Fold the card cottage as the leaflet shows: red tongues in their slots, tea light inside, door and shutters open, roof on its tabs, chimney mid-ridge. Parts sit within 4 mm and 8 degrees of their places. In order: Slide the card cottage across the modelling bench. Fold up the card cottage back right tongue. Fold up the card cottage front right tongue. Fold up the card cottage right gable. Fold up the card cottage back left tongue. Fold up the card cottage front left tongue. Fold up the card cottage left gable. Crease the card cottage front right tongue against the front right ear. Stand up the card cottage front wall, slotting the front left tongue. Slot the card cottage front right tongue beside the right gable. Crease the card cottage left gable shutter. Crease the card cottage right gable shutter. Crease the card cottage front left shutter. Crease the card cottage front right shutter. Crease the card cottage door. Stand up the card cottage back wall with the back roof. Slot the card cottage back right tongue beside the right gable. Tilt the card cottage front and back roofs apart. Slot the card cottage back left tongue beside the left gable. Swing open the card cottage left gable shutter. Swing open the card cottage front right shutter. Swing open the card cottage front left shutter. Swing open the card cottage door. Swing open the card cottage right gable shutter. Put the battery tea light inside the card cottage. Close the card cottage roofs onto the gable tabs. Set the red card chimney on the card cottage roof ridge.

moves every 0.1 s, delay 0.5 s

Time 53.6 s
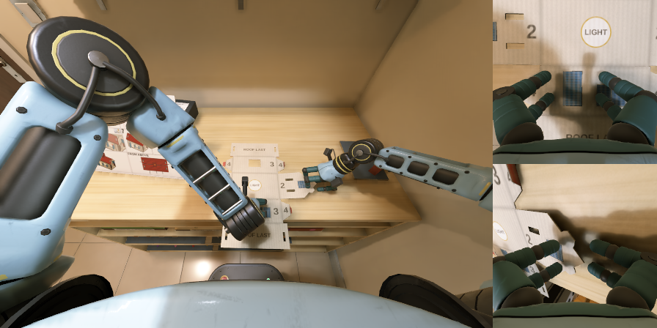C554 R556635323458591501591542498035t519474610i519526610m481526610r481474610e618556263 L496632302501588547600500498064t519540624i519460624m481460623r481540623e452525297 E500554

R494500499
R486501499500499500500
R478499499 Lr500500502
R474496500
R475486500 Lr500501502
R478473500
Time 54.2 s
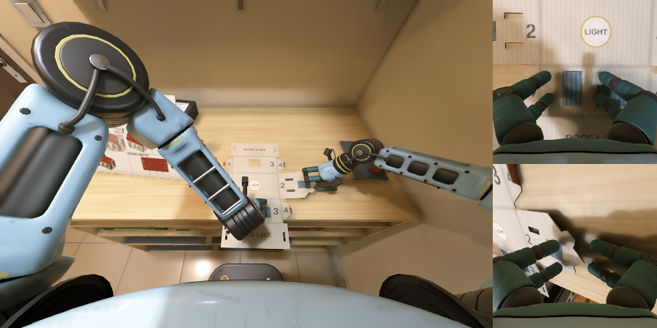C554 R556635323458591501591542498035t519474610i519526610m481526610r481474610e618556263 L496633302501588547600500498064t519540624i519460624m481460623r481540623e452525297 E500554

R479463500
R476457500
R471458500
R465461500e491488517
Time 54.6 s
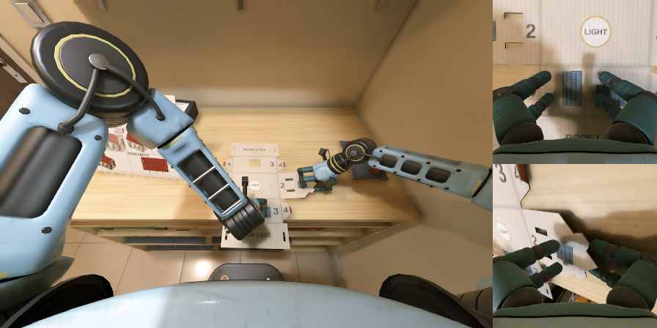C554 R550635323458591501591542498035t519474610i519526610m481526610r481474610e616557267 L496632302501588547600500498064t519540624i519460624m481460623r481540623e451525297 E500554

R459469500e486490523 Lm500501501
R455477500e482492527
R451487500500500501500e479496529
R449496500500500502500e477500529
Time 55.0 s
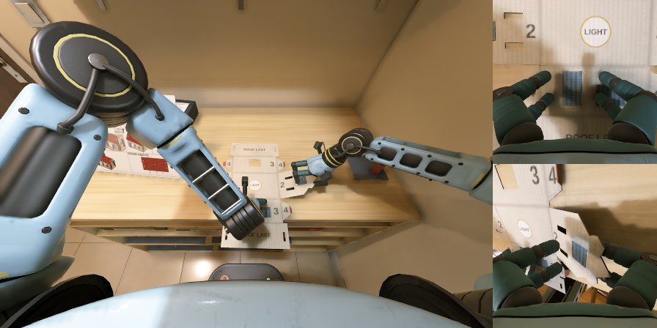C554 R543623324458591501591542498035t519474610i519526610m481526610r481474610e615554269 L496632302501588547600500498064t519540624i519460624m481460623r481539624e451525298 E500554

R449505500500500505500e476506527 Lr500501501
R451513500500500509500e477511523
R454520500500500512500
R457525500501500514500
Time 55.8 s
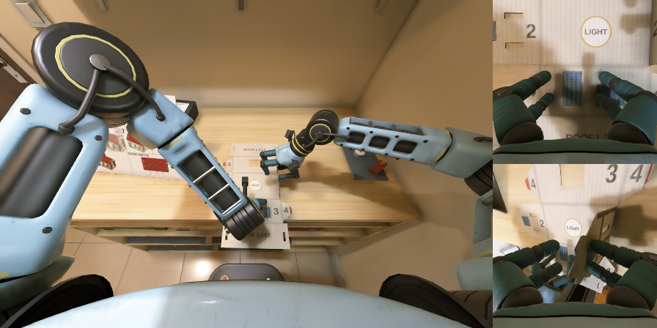C554 R514615324453588500588547498035t519474610i519526610m481526610r481474610e603554285 L496633302501588547600500498064t519540624i519460624m481460624r481540624e452525297 E500554

R492518499
R494516499500501501500 Lr500502501
R495512499
hold
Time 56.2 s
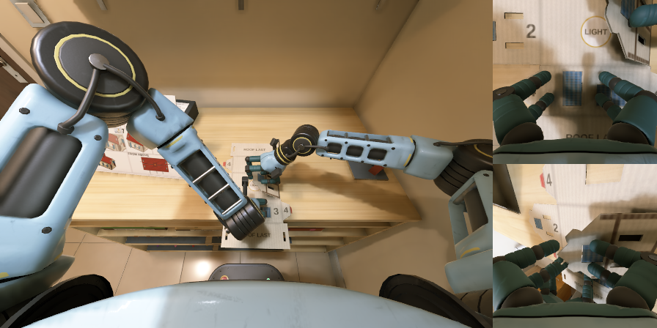C554 R502624324441581500581559499035t519474610i519526610m481526610r481474610e598561288 L496632302501588547600500498064t519540624i519460624m481460624r481540624e452525297 E500554

hold
R499501500
hold
hold
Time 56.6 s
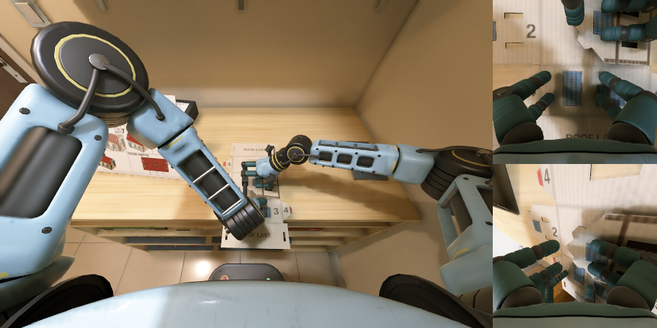C554 R499629324439579501579561499036t519474610i519526611m481526610r481474610e596564288 L496632302501588547600500498064t519540624i519460624m481460624r481540624e452525297 E500554

R502489500500500499500
R506478500500500498500
R511464500500500495500
R516456499500499491500
R522454498500499489500
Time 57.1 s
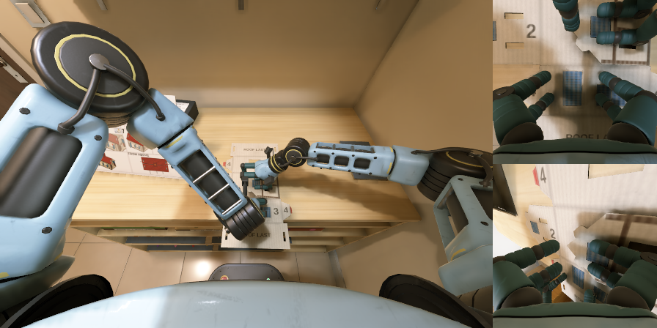C554 R498631324439579501579561498035t519474610i519526610m481526610r481474610e596565289 L496632302501588547600500498064t519540624i519460624m481460624r481540624e452525298 E500554

R528455499500500488500 Lm500499500
R534459499499500488500e513472491
R536462499499500488500
R527466499499500487500
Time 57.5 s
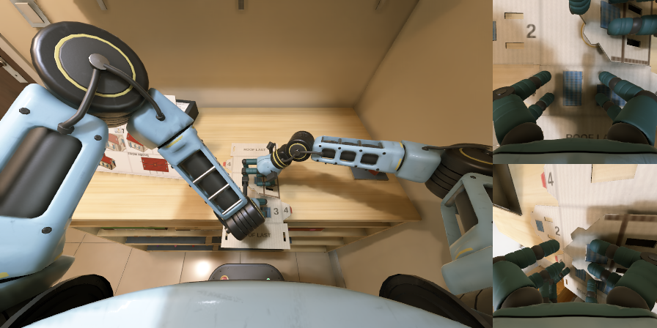C554 R502622324442582501582558498036t519474610i519526611m481526610r481474610e599559288 L496632302501588547600500498064t519540624i519460624m481460624r481540624e452525297 E500554

R513471499499499485500 L499502499
R496481499499499481500 L499494499
R483490500499499478500 L497485500499500500500
R475496499500500476500 L490478502495501498500r500501500
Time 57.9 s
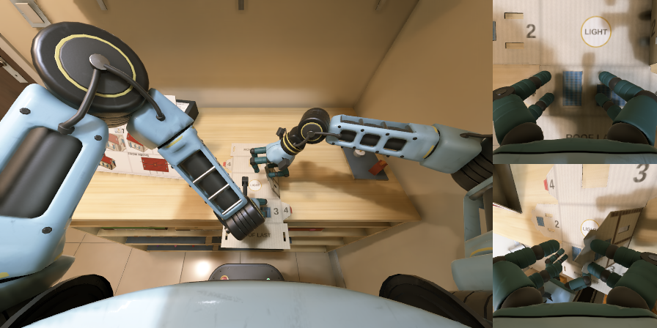C554 R511610324452588501588548498036t519474610i519526611m481526610r481474610e602553286 L496633302501588547600500498064t519540624i519460624m481460623r481540624e452525297 E500554

R473498499500500476500 L481477502490501495500m500501500r500499499
R474499499500500479500 L474482503485502492500
R478499499500500483500 L471488504482502491500
R486500499500500489500 L470491504481502490500e431495489
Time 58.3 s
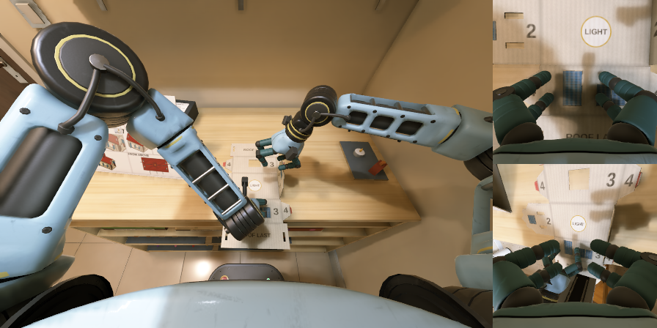C554 R514601324471596500596529499036t519474610i519526611m481526610r481474610e598544289 L496631302501589546600500498064t519540624i519460624m481459624r481541624e451524297 E500554

R493500499501500494500 L470493504481502490500e428504487
L470493504481502490500e427514484
L471494504481502490500e430522482
L475495503483502491500e438527482
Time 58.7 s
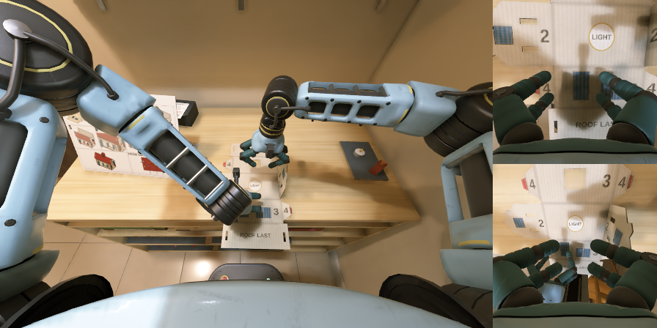C554 R507601324495600499600505498036t519474610i519526611m481526610r481474610e581539298 L489625303508594533600493497064t519540624i519460624m481460624r481540624e434518295 E500554

L479496502486502492500e451530484
L486498501e468522489
hold
hold
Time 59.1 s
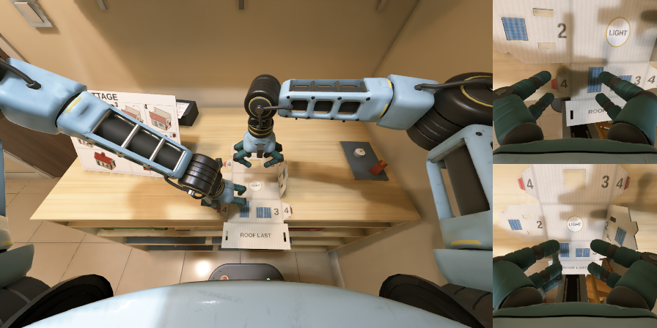C554 R505601324500600500600500498036t519474610i519526611m481526610r481474610e577538299 L480623304519597512598481498064t519540624i519460624m481460624r481540624e411520290 E500554

hold
hold
hold
hold
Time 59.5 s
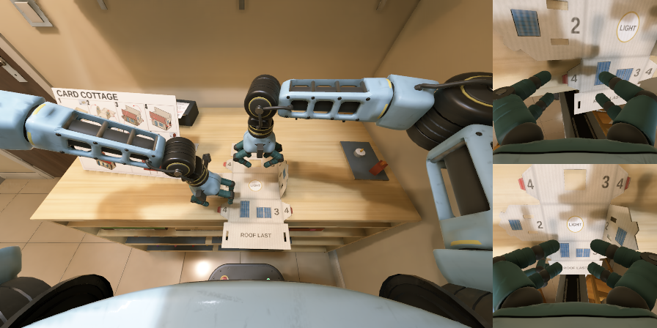C554 R505601324500600500600500498036t519474610i519526611m481526610r481474610e578538299 L474622304526597500597474499064t519540624i519460624m481460624r481540624e399528286 E500554

R501499498
hold
R502499498
hold
R501500499
hold
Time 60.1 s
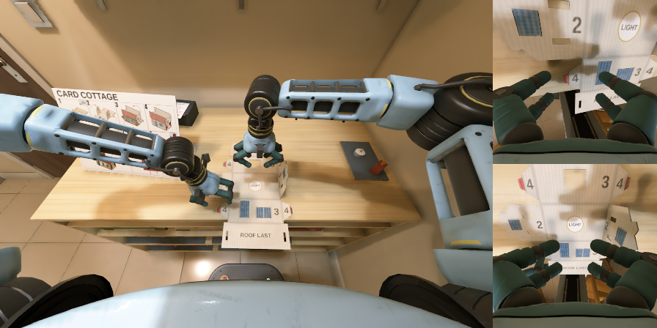C554 R505601324500600500600500498036t519474610i519526611m481526610r481474610e577538299 L474622304526597500597474499064t519540624i519460624m481460624r481540624e398528286 E500554

hold
R500511498t500488510i500512511m500513512r500487511 L499501510t500488488i500513487m500514487r500486487e497509501
R499524498t500480519i500523520m500523521r500477521e496508503 L497502522t500487487e495517502
R499541498t500465519i500535518m500535519r500465519e494515504 L495504538t500489488i500511488e495528505
R500551499t500472512i500528512m500528512r500472512 L493506550499500500500t500497499i500505498m500505498r500494498e499528508
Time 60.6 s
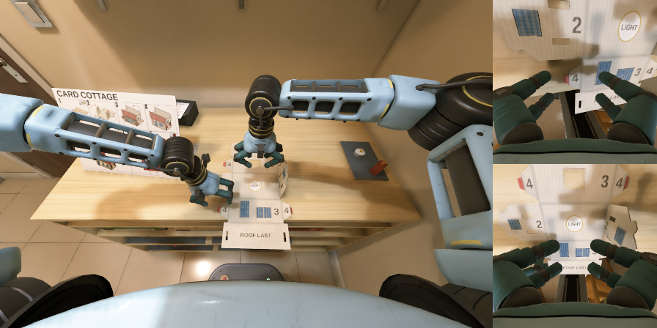C554 R506601324500600500600500498036t519474610i519526611m481526610r481474610e578538299 L474622304526597500597474499064t519540624i519460624m481460624r481540624e398528286 E500554

R500558499i500517504 L491507558t500499499i500502498m500501498r500499498e506524511
R501559499500500500500t500492500i500509500m500510500r500490500 L492508563t500495498i500507497m500506497r500493497e513520514
R501552498 L497511564t500489493i500515492m500514492r500486492e523519519
R501542498 L503514563t500499499i500502499m500502499r500498499
R501530498 L510518559t500504500i500495500m500496500r500505500
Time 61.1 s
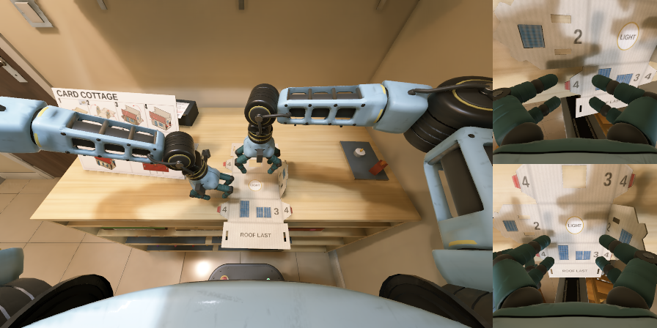C554 R505609324500600500600500498089t519447630i519552630m481552630r481448630e576542300 L473623312526597500597474498038t519527611i519473612m481473612r481527612e397534287 E500554

R501522498i500501500 L516520553t500506502i500491502m500492502r500509502
R501516499 L518519542r500506501
R501513499 L516515532502500500500t500501501m500497501
R501513499 L511509520r500501501
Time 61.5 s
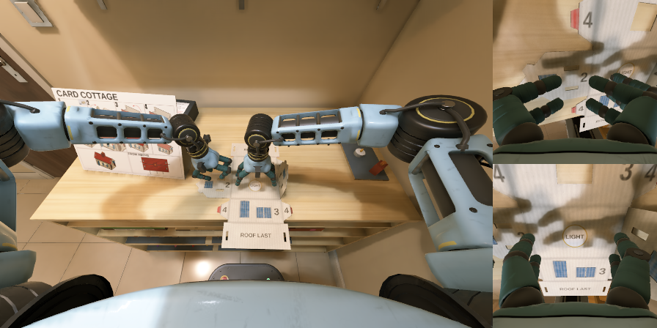C554 R505626324500600499600500498111t519434631i519564631m481565631r481435631e575548301 L471625330526597498597474499027t519522609i519479610m481479610r481521609e400539291 E500554

Rt500501500r500501500
R501512499
Rm500498501
Ri500498501
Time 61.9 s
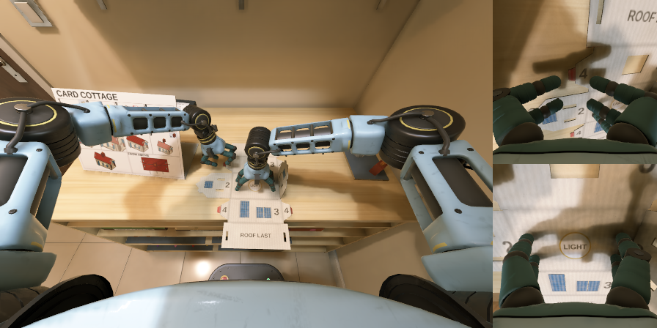C554 R505634323500600500600500498111t518433631i519566631m481567631r481433631e573552301 L475632348526597498597474499034t519525610i519475610m481475610r481525609e412547298 E500554

Rr500501501
Rm500497502
Ri500497502
Rm500496502 L500500502
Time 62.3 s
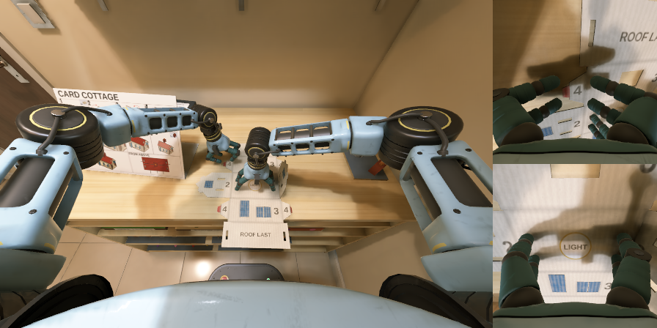C554 R505634324500600501600500498111t518434631i519567630m481568630r481433631e573553302 L477634354526597499597474498036t519526610i519474610m481474610r481526610e418551301 E500554

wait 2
Rt500501501i500496502m500495502
Rr500502501
hold
Ri500496501
Rm500495502 L501502501
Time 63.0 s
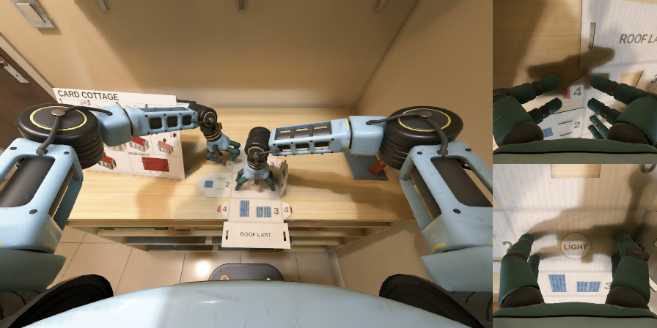C554 R505634324500600500600500498111t518434631i519567631m481567631r481433631e573553302 L477634354526597499597474498036t519526610i519474610m481474610r481526610e418551301 E500554

L502506501
Ri500495501m500494502 L503509500
Rt500502500 L503510500
L503509500
Rr500503501 L504506500
Ri500495502m500494502 L505503501
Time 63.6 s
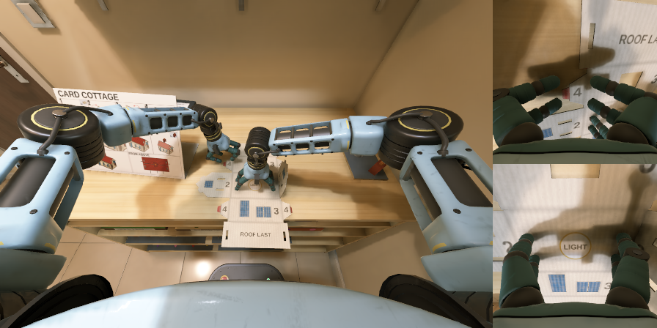C554 R505634325500600501600500498111t518434631i519567631m481567631r481433631e573553302 L477634354526597499597474498036t519526610i519474610m481474610r481526610e418551301 E500554

L506501500
Rm500493502 L505501500
Rt500502502i500495503m500493503 L504500500
L504499500
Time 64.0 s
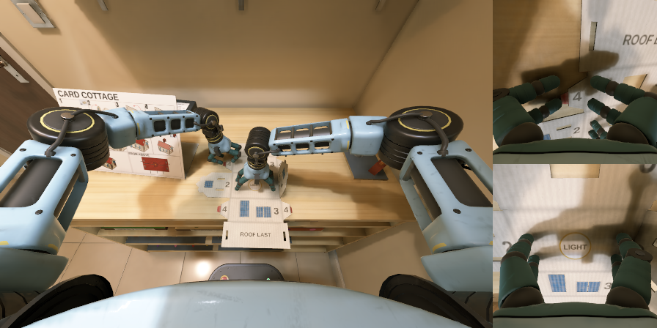C554 R505634324500600500600500498111t518434630i519567630m481567631r481433631e573553302 L479637354526597499597474498036t519526610i519474610m481474610r481526610e420553301 E500554

Ri500494503 L503498500
Rm500492503r500503502 L503498500
L503497500
Ri500493503 L504497500m500502498
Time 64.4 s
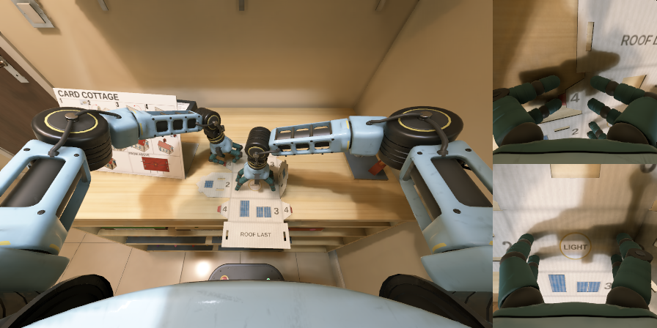C554 R505634324500600500600500498111t518434631i519567630m481567630r481434631e574553302 L480637354525597499597474498036t519526610i519474610m481474610r481526610e421553302 E500554

Rt501503500m500492503 L504497500
L505498500m500503497
L506498500
Rm500491503r500504501 L507498500m500504497
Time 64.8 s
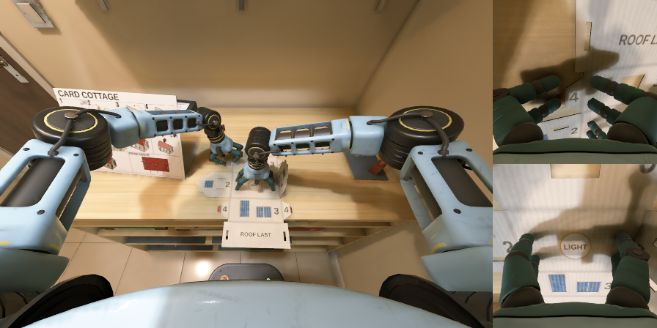C554 R505634324500600501600500498111t518434631i519567631m481567631r481434631e573553302 L480637354526597499597474498036t519526610i519474610m481472612r481526610e421553302 E500554

Rt500502501 L508498500m500504496
L509500500
Ri500492502 L511501500m500504496
L509503500
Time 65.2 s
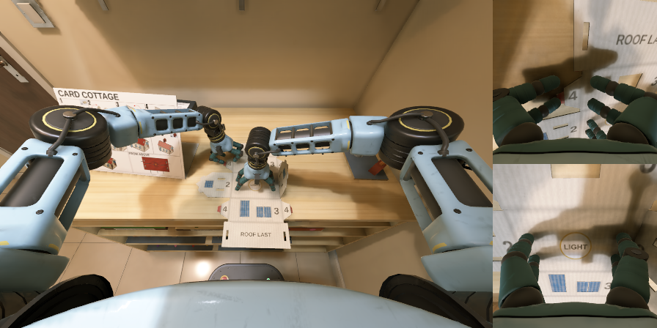C554 R505634325500600501600500499111t519434631i519567631m481567631r481434631e574553302 L480636354526597499597474498036t519526610i519474610m481472612r481526610e421552302 E500554

Ri500492502 L506503500m500500501
Rm500491504 L504503500m500498502
Rt500503502r500505502 L504504500
L504504501m500498502
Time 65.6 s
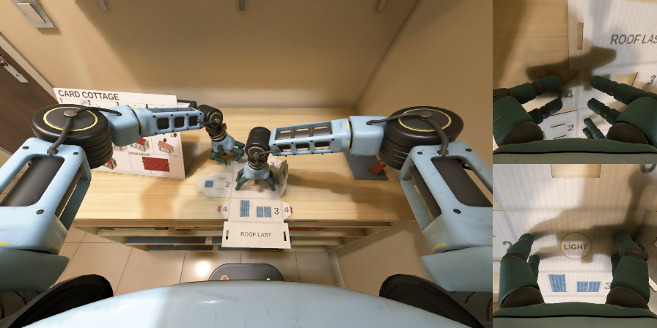C554 R505634325500600500600500499111t519434631i519567631m481567631r481433631e573553302 L482635354526597499597474498036t519526610i519474610m481476608r481526610e422552302 E500554

Rt500504502 L503504501
Ri500493503 L502503501
Rr500506502
Rm500490503 L500496500
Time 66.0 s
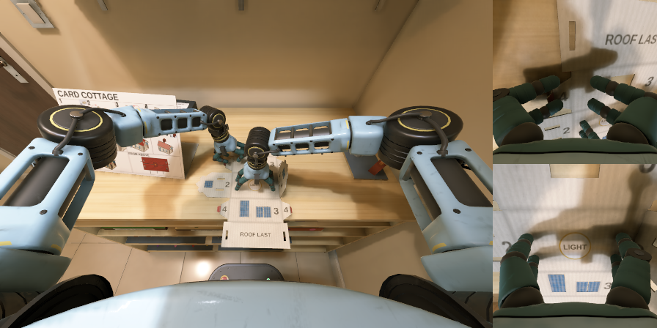C554 R505634324500600500600500498111t519433631i519566631m481566631r481433631e573553302 L484636354526597499597474498036t519526610i519474610m481475609r481526610e423553302 E500554

L499487500
Ri500492503 L497481493
Rt500504501r500505503 L494482480
L492487463e471477491
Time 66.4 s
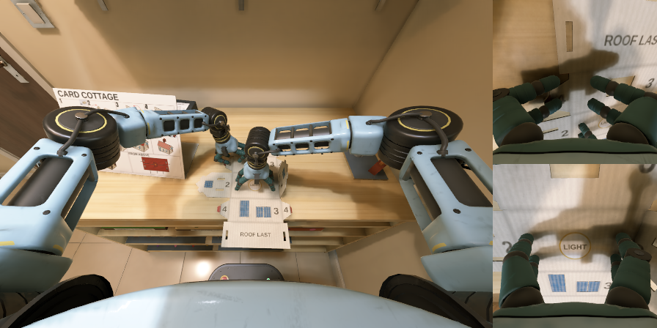C554 R505634324500600500600500498111t519433631i519566631m481567631r481433631e573553302 L485637354526597499597474498036t519526610i519474610m481474610r481526610e424553303 E500554

Rr500506503 L489492448e466476488
L488497437e465476485
Rm500490503 L488500430e466478483
Rt500504502 L489503427e470481483
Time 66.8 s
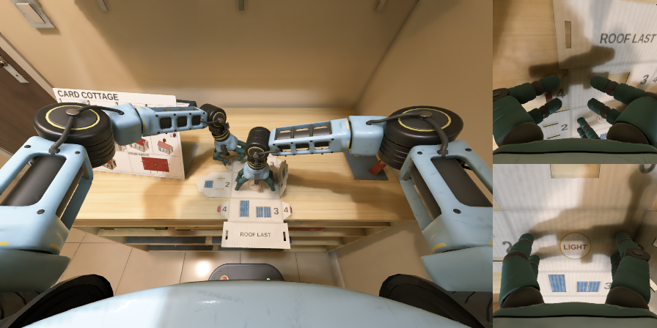C554 R505634324500600500600500498111t519433631i519566631m481566631r481433631e573553302 L484632352526597500597474498036t519526610i519474610m481474610r481526610e420550302 E500554

Rr500507502 L491506426e472492484
L492508428e474502485
L493509430e474513485
L494508438e476516486
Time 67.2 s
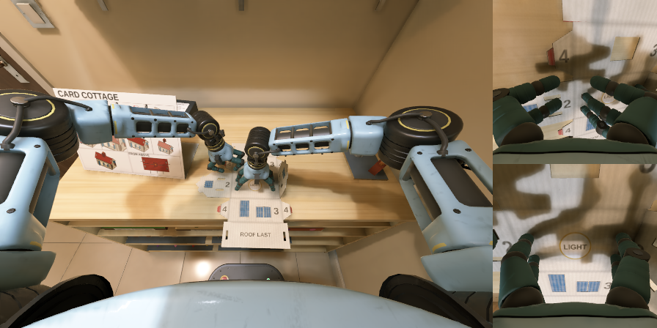C554 R505634324500600500600500498111t519434631i519566631m481566631r481433631e573553302 L481630337526597501597474498036t519526610i519474610m481474610r481526610e412544299 E500554

L495507449e482513489
Rt500505502m500489504 L497505465e490505494
L499503480e497502498
Ri500491504
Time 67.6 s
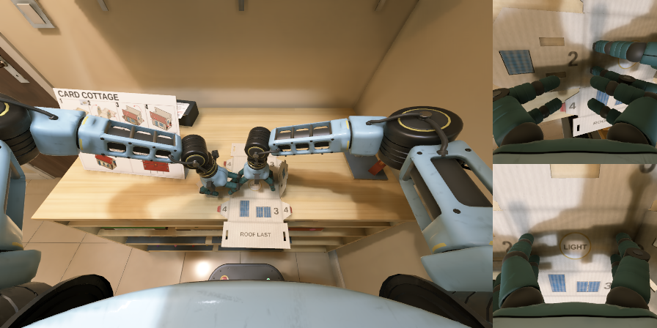C554 R505634325500600500600500498111t519434631i519566631m481566631r481434631e573553302 L478632311526597500597474498036t519526610i519474610m481474610r481526610e400541292 E500554

L500501498
hold
Ri500491503
hold
